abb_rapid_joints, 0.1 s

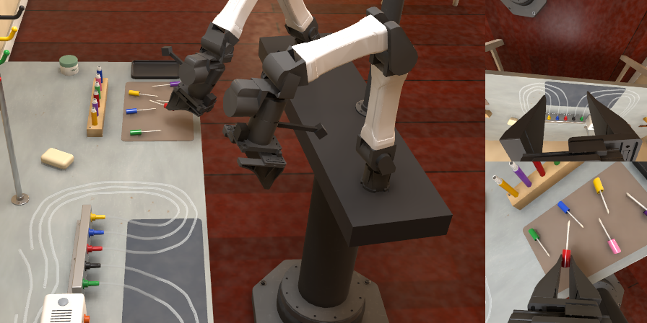R joints 35 34 101 29 111 -101, 487 -121 60, 42 -13 -90, -68 -70 -22, 14. L joints -11 2 101 61 88 -6, 361 360 197, 27 2 -96, -9 100 0, 75. Camera 713 1489 1163, -21 -76 -62, -97 22 5
T_ROB_R: MoveAbsJ [35.3,33.7,101.2,28.5,110.6,-100.6], vmax, fine, tool0;
T_ROB_R: g_MoveTo 14.3;
T_ROB_L: MoveAbsJ [-11.4,2.2,101.0,60.9,88.3,-6.3], vmax, fine, tool0;
T_ROB_L: g_MoveTo 75.0;

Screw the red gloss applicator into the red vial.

T_ROB_R: MoveAbsJ [32.5,33.1,99.0,26.5,107.8,-90.8], vmax, fine, tool0;
T_ROB_R: g_MoveTo 11.8;
